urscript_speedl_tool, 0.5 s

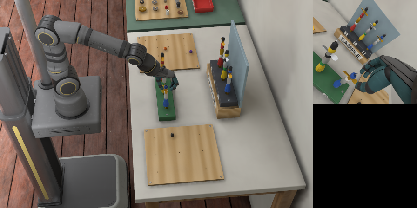R 8 1126 1106, 0 100 0, 100 0 7, 22, tips 12 22 105, 20 57 106, 5 57 105. Base. Camera 1286, -2 74 67, 100 3 0

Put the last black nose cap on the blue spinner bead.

speedl(in_tool([-0.163, 0.014, 0.141, 0.00, 0.01, 0.20]), a=5)
rq_move(183)
set_thumb([0.000, 0.000, 0.000])
set_index([0.000, 0.000, 0.000])
set_middle([0.000, 0.000, 0.000])
set_base([0.000, 0.000, 0.000])
